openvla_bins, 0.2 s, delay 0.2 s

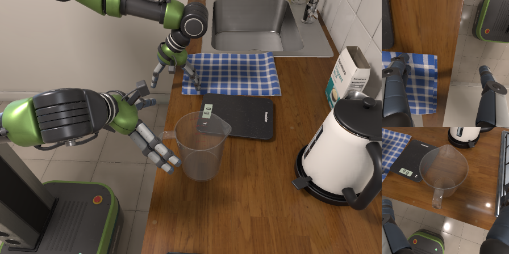R -54 11 614, 72 34 61, 28 66 -70, 126, tips 0 -103 127, 12 102 129, -12 102 129. L -50 -141 925, 4 67 75, -100 -3 8, 126, tips 0 75 145, 12 -74 147, -12 -74 147. Camera 627, -5 -67 -74

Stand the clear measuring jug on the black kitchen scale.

128 128 128 129 129 129 255 128 128 128 128 128 128 128 128 128 128 128 128 128 128 128 255 128 128 128 128 128 128 128 128 128
